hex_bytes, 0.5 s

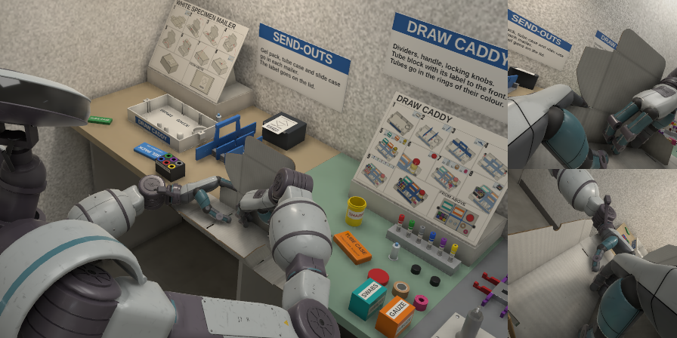R 91 1086 1309, 18 96 23, -83 2 56, 68, tips 21 14 153, 29 102 155, 6 103 154. L 15 1085 1380, 80 40 -45, -59 42 -69, 58, tips 27 -22 153, 31 -101 154, 6 -98 155. Base. Camera 1963, 4 56 83, 100 -7 0

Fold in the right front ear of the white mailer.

8727AC5E77E58418A23AD80B75A7FA8038AA7F880089B8018088057FC83180786F74B7B482C8037F181A7FF8008027F3800800800
